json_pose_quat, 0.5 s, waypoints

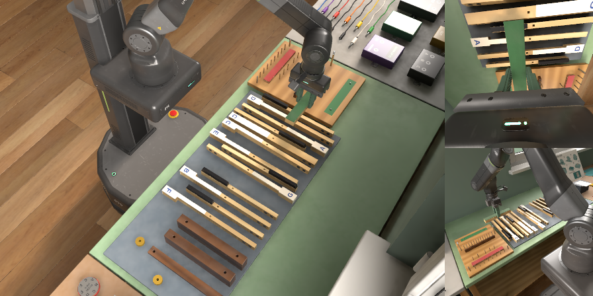R 564 137 124, 0 0 -100, -100 0 0, 29. Base. Camera 918 -766 1258, -33 45 -83, 81 59 -1
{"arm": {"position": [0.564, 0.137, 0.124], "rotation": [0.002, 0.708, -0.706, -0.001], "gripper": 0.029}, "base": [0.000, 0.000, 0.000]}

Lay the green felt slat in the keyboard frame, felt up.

{"arm": {"position": [0.615, 0.299, 0.115], "rotation": [0.002, 0.711, -0.703, -0.001], "gripper": 0.000}}
